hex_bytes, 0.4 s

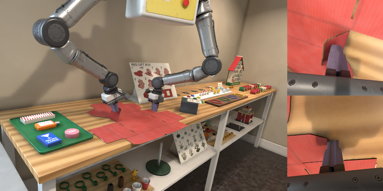R 115 409 1220, -2 100 -3, 72 3 70, 0. L -111 357 999, 22 95 22, -68 31 -66, 0. Base. Camera 1281, 3 26 97, 99 -11 0

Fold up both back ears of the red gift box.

800800800800800800FFF7FB6BCA004CA8137FCFFF800800800
